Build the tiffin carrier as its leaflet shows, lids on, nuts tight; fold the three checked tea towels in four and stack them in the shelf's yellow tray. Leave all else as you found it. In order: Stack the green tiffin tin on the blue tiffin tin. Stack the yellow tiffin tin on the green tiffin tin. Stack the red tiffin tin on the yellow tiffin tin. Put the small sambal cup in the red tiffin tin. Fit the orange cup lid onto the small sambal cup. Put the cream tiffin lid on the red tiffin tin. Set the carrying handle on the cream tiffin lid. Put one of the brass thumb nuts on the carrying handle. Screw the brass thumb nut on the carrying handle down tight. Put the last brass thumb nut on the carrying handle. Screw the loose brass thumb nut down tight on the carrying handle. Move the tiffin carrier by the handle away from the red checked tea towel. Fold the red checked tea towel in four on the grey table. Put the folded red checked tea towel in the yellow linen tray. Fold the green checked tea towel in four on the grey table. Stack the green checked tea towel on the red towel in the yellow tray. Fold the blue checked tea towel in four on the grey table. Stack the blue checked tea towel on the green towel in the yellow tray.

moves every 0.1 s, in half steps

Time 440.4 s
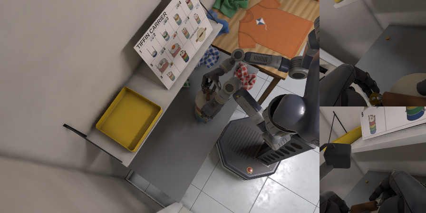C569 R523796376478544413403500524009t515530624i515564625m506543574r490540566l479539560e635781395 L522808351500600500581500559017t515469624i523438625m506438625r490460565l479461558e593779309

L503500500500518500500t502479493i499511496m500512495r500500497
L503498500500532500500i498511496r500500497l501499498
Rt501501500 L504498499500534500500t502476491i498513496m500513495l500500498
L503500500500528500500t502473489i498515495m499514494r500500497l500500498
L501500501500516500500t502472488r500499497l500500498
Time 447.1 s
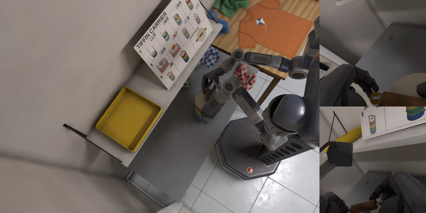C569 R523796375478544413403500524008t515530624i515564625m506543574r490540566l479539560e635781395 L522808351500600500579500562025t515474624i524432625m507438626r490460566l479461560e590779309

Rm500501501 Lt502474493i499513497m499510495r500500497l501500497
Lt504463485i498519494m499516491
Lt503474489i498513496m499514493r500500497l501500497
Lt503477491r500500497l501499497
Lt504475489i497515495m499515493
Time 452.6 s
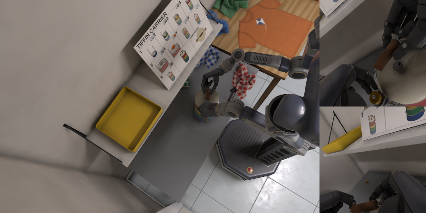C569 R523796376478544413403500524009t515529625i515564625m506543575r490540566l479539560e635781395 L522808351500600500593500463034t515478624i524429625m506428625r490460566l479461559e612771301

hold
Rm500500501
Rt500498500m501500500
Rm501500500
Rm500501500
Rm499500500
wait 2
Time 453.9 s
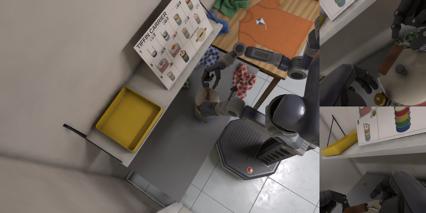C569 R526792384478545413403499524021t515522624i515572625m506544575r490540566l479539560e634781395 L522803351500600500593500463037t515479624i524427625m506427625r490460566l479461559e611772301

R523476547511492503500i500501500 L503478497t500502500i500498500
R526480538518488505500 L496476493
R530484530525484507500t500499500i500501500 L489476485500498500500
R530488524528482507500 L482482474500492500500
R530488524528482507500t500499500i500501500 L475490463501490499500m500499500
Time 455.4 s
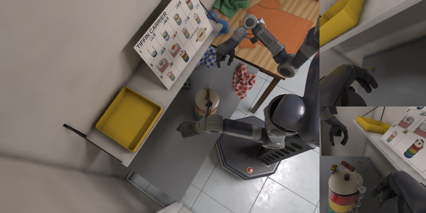C569 R546786410496592461406483469024t515520624i515574625m506544575r490540566l479539560e624780398 L495797324501600501599499489042t515481624i524425625m506425625r490460566l479461559e590779308

R518496526528482507500 L448502472500488503500
R518498526528482507500 L449500473501490501500
R519498524528482507500 L453500475500490500500
R517498525527484506500 L459500478499492501500
R516498524524486506500 L466500483499494501500
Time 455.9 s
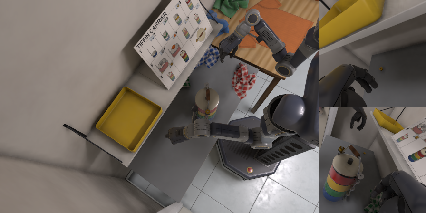C569 R550786418495599486414488451024t515520624i515574625m506544575r490540566l479539560e622780400 L481798318500600500600500498042t515481624i524425625m506425625r490460566l479461559e577781308

R515498519519488507500 L474500486500494500500
R512500513514490504500 L481500488
R510500508510494502500 L488500492500496500500
R507498505 L495498497
hold
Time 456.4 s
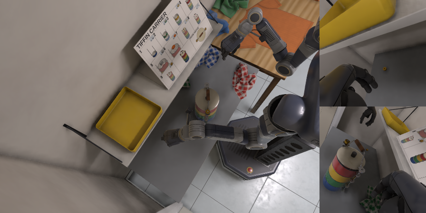C569 R553785421493600495417491445024t515520624i515574625m506544575r490540566l479539560e623780400 L476798316501600501600499502042t515481624i524425625m506425625r490460566l479461559e572781308

R501500499500500500500
R501500499
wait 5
R503502500 L503502500
R503508500e495508497 L503508500e501510499
R503520500e493520498 L503518500e500522497
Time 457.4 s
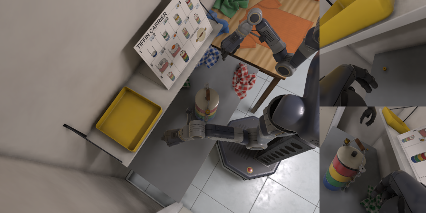C569 R552787421493600495417491444024t515520624i515574625m506544575r490540566l479539560e622780400 L477800316501600500600499502042t515481624i524425625m506425625r490460566l479461559e572781308

R501530499e496532501 L503530500e499534499
R501538499e499540501 L501538499e500540500
R501546499e501542499 L501546499e503542500
R503550500e504542499 L503548500e506542500
R503546500e503542500 L503546500e504540499
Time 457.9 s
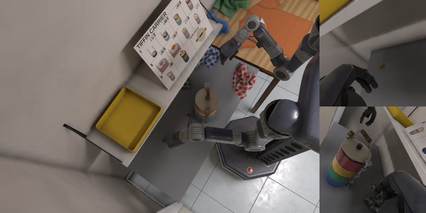C569 R552800421493600495417491445024t515520624i515574625m506544575r490540566l479539560e623791399 L477812316501600500600499502042t515481624i524425625m506425625r490460566l479461559e573792308

R504542499e500540500 L501542499e501540499
R504536499e496540501 L501536499e500540500
R501536499e496540501 L503536500e500540500
R500540500e499540501 L501540501e500540500
R503540500e499540501 L501538499e500540500
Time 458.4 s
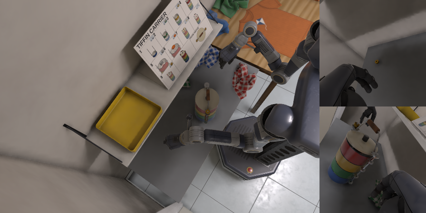C569 R552811421493600495417491445024t515520624i515574625m506544575r490540566l479539560e623802399 L477823316501600500600499502042t515481624i524425625m506425625r490460566l479461559e573803308

R503538500e499540501 L503538500e500540500
R501536499e497540503 L503536500e500540500
R501538499e499540501 L503538500e500540500
R503540500e497540500 L501538499e500540500
R503540500e497540500 L501538499e500540500
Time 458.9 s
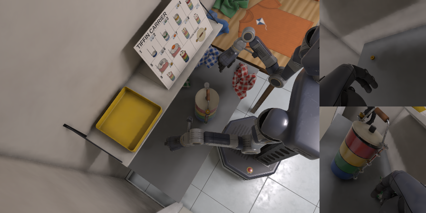C569 R552822421493600495417491444024t515520624i515574625m506544575r490540566l479539560e623813399 L477834316501600500600499502042t515481624i524425625m506425625r490460566l479461559e573814308

R501540499e499540501 L501540499e500540500
R501538499e499540501 L501540499e500540500
R504538499e499540501 L503538500e500540500
R503538500e499540501 L503536500e500540500
R503536500e497540503 L501536499e499540499
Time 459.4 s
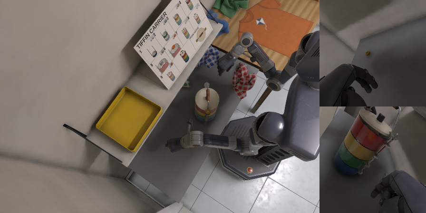C569 R552833421493600495417491444024t515520624i515574625m506544575r490540566l479539560e623824399 L477845316501600500600499502042t515481624i524425625m506425625r490460566l479461559e573825308

R501530499e493540504 L500530500e496540498
R501522499e490534504 L500520500e494534500
Re494518503 L503510500e497518500
R503502500
hold
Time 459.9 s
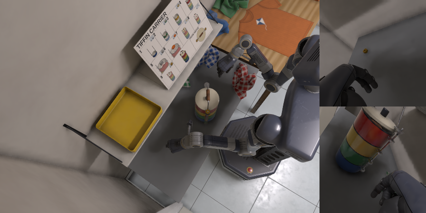C569 R552837421493600495417491444024t515520624i515574625m506544575r490540566l479539560e622831400 L477849316501600500600499502042t515481624i524425625m506425625r490460566l479461559e572832308

hold
hold
L500500500
L489500499
L477502499
L462504497
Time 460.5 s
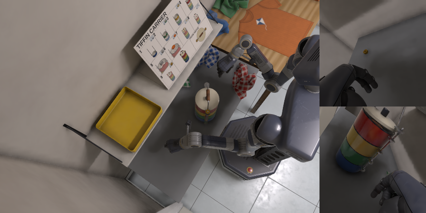C569 R553837421493600495417491444024t515520624i515574625m506544575r490540566l479539560e622831400 L474850316501600500600499502042t515481624i524425625m506425625r490460566l479461559e569832308

L448504496
L432506496500500503500
L424508496500498503500
L420508494
L417508494t500499500i500501500
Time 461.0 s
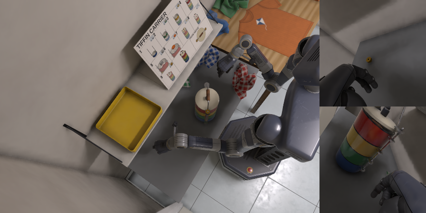C569 R552837421493600495417491444024t515520624i515574625m506544575r490540566l479539560e622831400 L455852315500600500600500502042t515481624i524425625m506425625r490460566l479461559e553828306

L415508495
L417508497
L417508497499498501500
L417508497
L418512496
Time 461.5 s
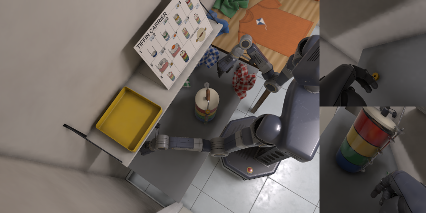C569 R552837421493600495417491444024t515520624i515574625m506544575r490540566l479539560e622831400 L431855314501600500600499503040t515480624i524426625m506425625r490460566l479461559e533819306

L424516496500500503500
L435518497
L448518499
L463514498
L477508499
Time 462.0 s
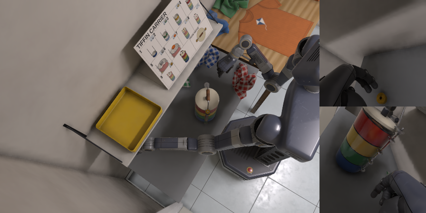C569 R552837421493600495417491444024t515520624i515574625m506544575r490540566l479539560e622831400 L414860313500600500600500503040t515480624i524426625m506425625r490460566l479461560e518805307

L490504501
hold
hold
hold
hold
L503506500m500499500
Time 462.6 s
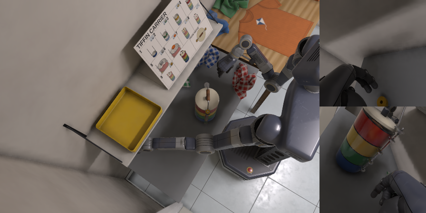C569 R552837421493600495417491444024t515520624i515574625m506544575r490540566l479539560e622831400 L412860313500600500600500503040t515480624i524426625m506425625r490460566l479461559e516803307

L504514499t500496500i500502500m500501500r500500499
L506518500t500498500m500503500r499500500
L506520500t500497500m500501500
L506520500t501492499i499505499m500504499r500499498l500499498
L503516500t500499500i500501500m501500500r500499500l500499500
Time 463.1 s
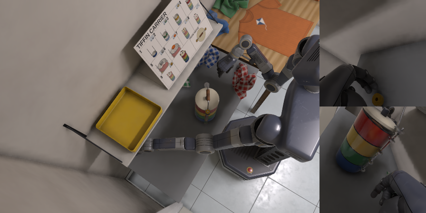C569 R552837421493600495417491444024t515520624i515574625m506544575r490540566l479539560e622831400 L413866313500600500600500503034t515476624i524428625m506427625r490460566l479461559e516803308

L503508500t500494499i500504499m500504499r500500499l500500499
Lt500501500i500499500m500499500r500500501l500500501
Lt500503501m500501501
Lr500500501
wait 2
L504496502
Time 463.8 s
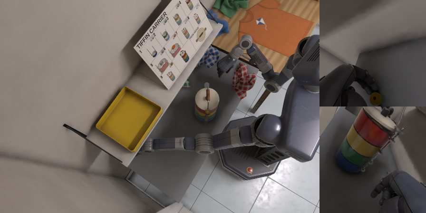C569 R552837421493600495417491444024t515520624i515574625m506544575r490540566l479539560e622831400 L413867313500600500600500503033t515477625i523429625m506429625r490460566l478461559e516802308

hold
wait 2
Lt500491500i500507501m500509500
Lt500488500i500510501m500512500
Li500511500
Lt500495499i500502499m500502499
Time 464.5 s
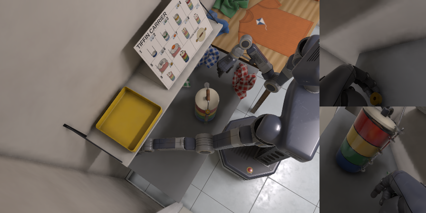C569 R552837421493600495417491444024t515520624i515574625m506544575r490540566l479539560e622831400 L413867313500600500600500503018t515470625i524437626m507438626r490460566l478461559e516803308

Lt501488496i499503498m499504497r500500498l501500498
Lt502480493i499506497m499507496r500500497
Lt502481493i499508497m499508496l501500497
L503496500t501482494i499511497m500510496r500500497
Lr500500497l501500498
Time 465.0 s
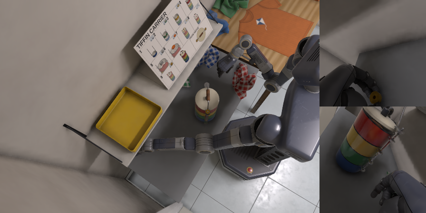C569 R552837421493600495417491444024t515520624i515574625m506544575r490540566l479539560e622831400 L413867313500600500600500503015t516466624i524435625m506438625r490460563l479461557e516803308

Ll500500498
Lr500500497l500500498
hold
Lr500499497l500499498
L506490500
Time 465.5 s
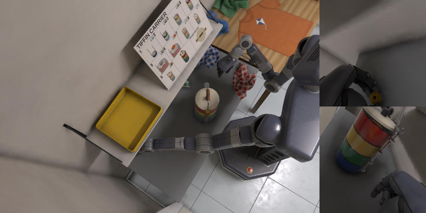C569 R552837421493600495417491444024t515520624i515574625m506544575r490540566l479539560e622831400 L413867313500600500600500503015t516467624i524436625m506438625r490459558l479460553e516802308

L508480500
L517474501r500499498l500499498
L530470503
L548474508500504500500
L569480514500508500500r499499499
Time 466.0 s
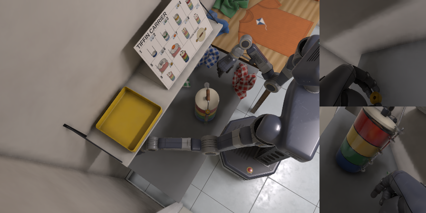C569 R552837421493600495417491444024t515520624i515574625m506544575r490540566l479539560e622831400 L419861314499600500600501502015t516467624i524436625m506438625r490458556l478459551e523811307

L584484516500510500500
L591486518499512499500
L594486518500512497500
L594486518501512499500
L592486519500512500500
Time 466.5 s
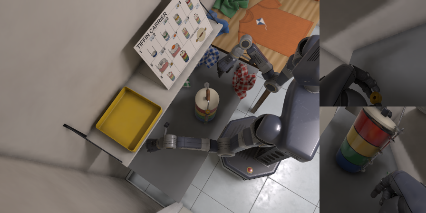C569 R552837421493600495417491444024t515520624i515574625m506544575r490540566l479539560e622831400 L445857319499600500600501491015t516467624i524436625m506438625r490458556l478459551e544825307

L592484519499512499500
L592478519500512497500
L590474519501512499500
L587468519500512500500
L587464519499512499500
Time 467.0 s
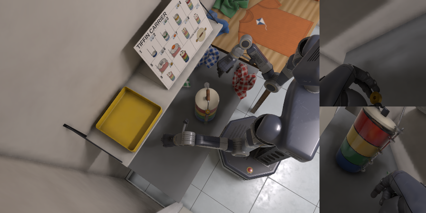C569 R553837421493600495417491444024t515520624i515574625m506544575r490540566l479539560e622831400 L470850324499600500598501480015t516467624i524436625m506438625r490458556l478459551e563831308

L585462517500512497500
L584462519501512499500
L577464517501512499500
L567468515499510499500
L553476511499508499500
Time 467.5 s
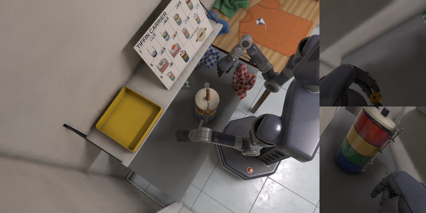C569 R553837421493600495417491444024t515520624i515574625m506544575r490540566l479539560e622831400 L490841328499600499596500471015t516467624i524436625m506438625r490458556l478459551e577832308

L536482508501506499500
L522488504501504499500
hold
L503500500
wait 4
L501500499
hold
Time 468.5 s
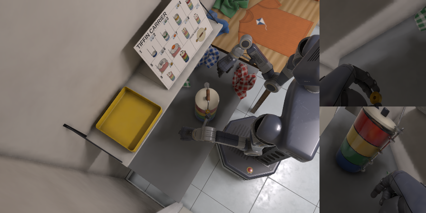C569 R553837421493600495417491444024t515520624i515574625m506544575r490540566l479539560e622831400 L494839329500600500595500468015t516467624i524436625m506438625r490458556l478459551e580832308

L501500499
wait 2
R501496499 L501496499
R501490499e497490500 L501488499t501481493i498511496m500508497r500499500e497490500
R501478499e497478500 L501478499e500478500
R501468499e499466501 L501468499e500468500
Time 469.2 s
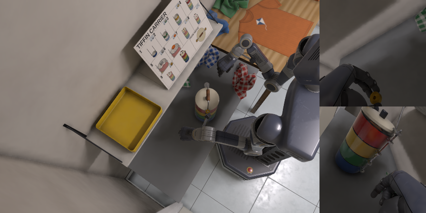C569 R552834421493600495417491444024t515520624i515574625m506544575r490540566l479539560e622829400 L494837329500600500595500468015t515467624i524437625m507438625r490457556l478459551e580830308

R503460500e497462503 L503460500e499462499
R503452500e493458504 L501450501e493460498
R501448499e493458504 L501448499e492460500
R501454499e496458501 L501454499e494460500
R503460500e499460501 L503458500e500460500
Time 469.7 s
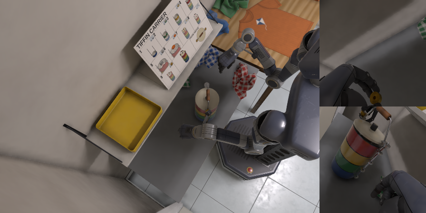C569 R552822421493600495417491445024t515520624i515574625m506544575r490540566l479539560e621818400 L494824329500600500595500468015t515467624i524437625m507438625r490457556l478459551e579819308

R503460500e499460501 L501460499e500460500
R501458499e499460501 L503458500e499460499
R501460499e500460500 L501460499e500460500
R503460500e500460500 L501458499e500460500
R503462500e500460500 L503460500e500460500
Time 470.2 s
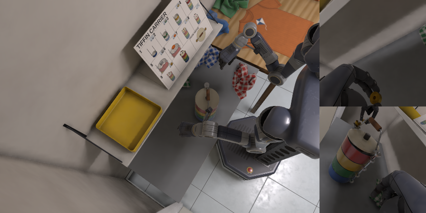C569 R552811421493600495417491444024t515520624i515574625m506544575r490540566l479539560e621806400 L494813329500600500595500468015t515467624i524437625m507438625r490457556l478459551e579808308

R501460499e499460501 L501460499e500460500
R501458499e499460501 L503458500e500460500
R501458499e499458501 L503458500t503481493e499460499
R503460500e499460501 L501458499e500460500
R503462500e500460500 L501460499e500460500
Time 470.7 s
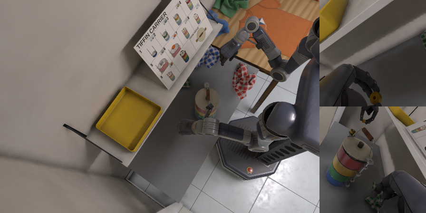C569 R552799421493600495417491444024t515520624i515574625m506544575r490540566l479539560e621795400 L494802328500600500595500469015t515467624i524437625m507438625r490457556l478459551e579796308

R503462500e500460500 L503460500t502484495i498509497m499508497e500460500
R501458499e499460501 L501460499t502487496i498508498m499506498e500460500
R501460499e499460501 L503460500e500460500
R501462499e500460500 L501462499e500460500
R504468499e503460497 L501466499t501487496e506460500
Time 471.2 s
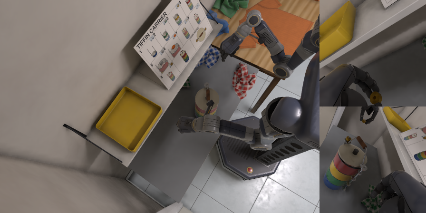C569 R552789421493600495417491444024t515520624i515574625m506544575r490540566l479539560e621784400 L494791329500600500595500468016t516467624i524436625m506438625r490457556l478459551e579785308

R504476499e506466497 L503474500e508464500
R501486499e503480500 L503486500e506480500
hold
hold
L510498508500502500500
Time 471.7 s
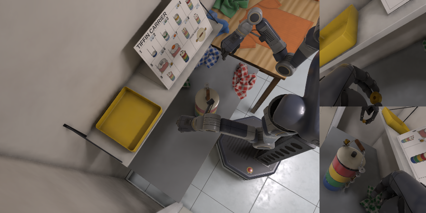C569 R552786421493600495417491444024t515520624i515574625m506544575r490540566l479539560e622780400 L494788329500600500595500468016t516467624i523436625m506438625r490457556l478459551e580781308

L519496521
L529494536500504500500
L537494547500506500500
L545494559500506500500
L553492568500506500500t500487496
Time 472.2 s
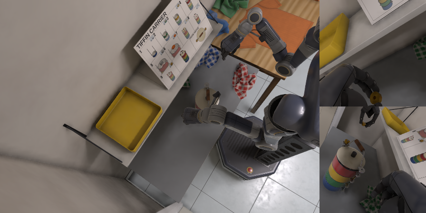C569 R552786421493600495417491444024t515520624i515574625m506544575r490540566l479539560e622780400 L502787340500600500593500464016t516467624i523436625m506438625r490457556l478459551e585780307

L556494571500508500500t500486495
L554494572501508501500t500484495i499510497m500507497
L553494574501508501500t500482494i498511497m500508497
L551494572500508500500t501481493m500509496
L544496570
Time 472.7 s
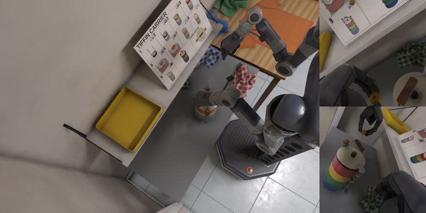C569 R552786421493600495417491444024t515520624i515574625m506544575r490540566l479539560e622780400 L516786360500600500591500458015t515467624i523436625m507438625r490457556l478459551e585780304

L536498570501504499500
L528500567
L521502565
L519502563500500500500
L517502560
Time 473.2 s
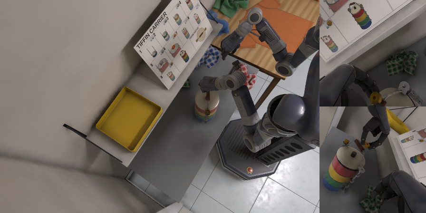C569 R552786421493600495417491444024t515520624i515574625m506544575r490540566l479539560e622780400 L524786378500600500590500456015t515467624i523436626m507438625r490457556l478459551e571781308

L514508557
L511516552
L505528536
L499538520
L495542507
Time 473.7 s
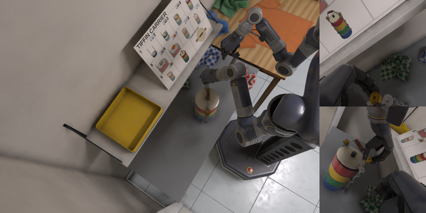C569 R552786422493600495417491444024t515520624i515574625m506544575r490540566l479539560e622780400 L525793391500600500590500456015t515467624i523436626m507438625r490457556l478459551e564780312

R503498497 L496540501
L496534498
L494526500
L497514500
hold
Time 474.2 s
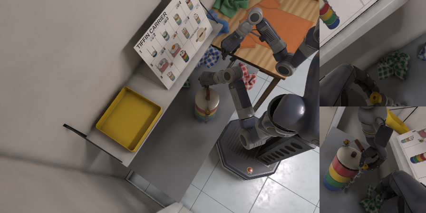C569 R553786421493600495417491444024t515520624i515574625m506544575r490540566l479539560e622780400 L524801391500600500590500456015t515467624i523436626m507438625r490457556l478459551e568780310

hold
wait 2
L501502499
L501504499501500501500
L501504499
L503504500501500501500
